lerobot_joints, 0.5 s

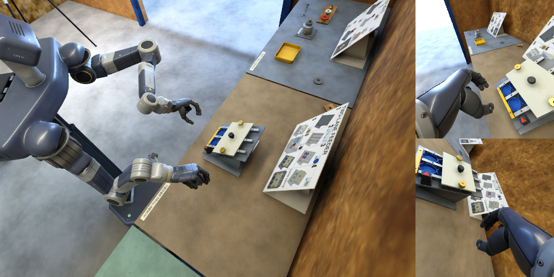R joints 37 25 -20 114 17 -78 -32, 534 -322 180, 39 -31 -87, 90 31 29, 30, tips 15 24 124, 24 69 125, 6 69 126, -10 40 66, -21 40 60. L joints 8 88 -93 95 40 -101 144, 540 -5 192, 42 -26 -87, -62 -78 -6, 40, tips 15 -19 124, 24 -74 126, 6 -75 125, -10 -40 63, -22 -40 57. Torso joints 620. Base. Camera 607 -646 1008, -2 54 -84, 99 -11 -10
{"right_j1.pos": 36.6, "right_j2.pos": 24.5, "right_j3.pos": -20.0, "right_j4.pos": 114.5, "right_j5.pos": 16.7, "right_j6.pos": -78.1, "right_j7.pos": -31.9, "right_grip.pos": 32, "right_thumb_x.pos": 15.2, "right_thumb_y.pos": 23.7, "right_thumb_z.pos": 123.9, "right_index_x.pos": 24.1, "right_index_y.pos": 69.0, "right_index_z.pos": 125.2, "right_middle_x.pos": 6.1, "right_middle_y.pos": 69.0, "right_middle_z.pos": 125.8, "right_ring_x.pos": -9.8, "right_ring_y.pos": 40.1, "right_ring_z.pos": 66.1, "right_little_x.pos": -21.1, "right_little_y.pos": 39.5, "right_little_z.pos": 59.7, "left_j1.pos": 7.6, "left_j2.pos": 87.9, "left_j3.pos": -92.8, "left_j4.pos": 94.7, "left_j5.pos": 40.1, "left_j6.pos": -101.3, "left_j7.pos": 144.3, "left_grip.pos": 42, "left_thumb_x.pos": 15.3, "left_thumb_y.pos": -19.3, "left_thumb_z.pos": 124.1, "left_index_x.pos": 23.6, "left_index_y.pos": -74.4, "left_index_z.pos": 125.6, "left_middle_x.pos": 6.4, "left_middle_y.pos": -74.6, "left_middle_z.pos": 125.2, "left_ring_x.pos": -9.8, "left_ring_y.pos": -40.2, "left_ring_z.pos": 63.1, "left_little_x.pos": -21.8, "left_little_y.pos": -39.5, "left_little_z.pos": 57.0, "t1.pos": 620.4, "forward.pos": 0.0, "left.pos": 0.0, "turn_left.pos": 0.0}

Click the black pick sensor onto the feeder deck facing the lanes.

{"right_j1.pos": 36.6, "right_j2.pos": 24.5, "right_j3.pos": -20.0, "right_j4.pos": 114.4, "right_j5.pos": 16.7, "right_j6.pos": -78.0, "right_j7.pos": -32.0, "right_grip.pos": 32, "right_thumb_x.pos": 15.2, "right_thumb_y.pos": 23.3, "right_thumb_z.pos": 123.9, "right_index_x.pos": 24.0, "right_index_y.pos": 68.9, "right_index_z.pos": 125.8, "right_middle_x.pos": 6.1, "right_middle_y.pos": 69.0, "right_middle_z.pos": 125.8, "right_ring_x.pos": -9.9, "right_ring_y.pos": 40.1, "right_ring_z.pos": 66.1, "right_little_x.pos": -20.8, "right_little_y.pos": 39.5, "right_little_z.pos": 59.8, "left_j1.pos": 8.9, "left_j2.pos": 88.2, "left_j3.pos": -92.2, "left_j4.pos": 95.9, "left_j5.pos": 40.5, "left_j6.pos": -101.8, "left_j7.pos": 143.8, "left_grip.pos": 42, "left_thumb_x.pos": 15.4, "left_thumb_y.pos": -19.4, "left_thumb_z.pos": 124.1, "left_index_x.pos": 23.4, "left_index_y.pos": -74.2, "left_index_z.pos": 125.6, "left_middle_x.pos": 6.6, "left_middle_y.pos": -75.3, "left_middle_z.pos": 125.1, "left_ring_x.pos": -9.8, "left_ring_y.pos": -40.2, "left_ring_z.pos": 65.6, "left_little_x.pos": -21.8, "left_little_y.pos": -39.5, "left_little_z.pos": 59.0, "t1.pos": 620.0, "forward.pos": -0.1, "left.pos": -0.2, "turn_left.pos": 0.0}
